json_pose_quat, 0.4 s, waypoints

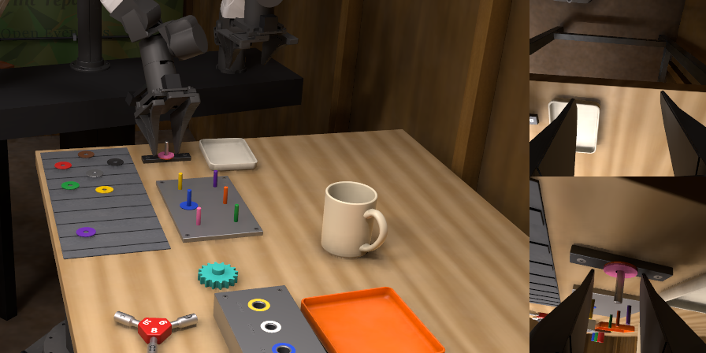R 407 0 843, 61 -2 -79, -2 100 -5, 41. L 308 207 963, 0 1 -100, -1 100 1, 75. Camera 1799 -567 1493, -79 44 -42, 46 89 7
{"right": {"position": [0.407, 0.000, 0.843], "rotation": [0.323, -0.020, 0.946, -0.020], "gripper": 0.041}, "left": {"position": [0.308, 0.207, 0.963], "rotation": [0.002, -0.004, 1.000, 0.003], "gripper": 0.075}}

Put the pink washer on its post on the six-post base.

{"right": {"position": [0.406, 0.001, 0.842], "rotation": [0.325, -0.019, 0.945, -0.020], "gripper": 0.031}, "left": {"rotation": [0.003, -0.004, 1.000, 0.003]}}
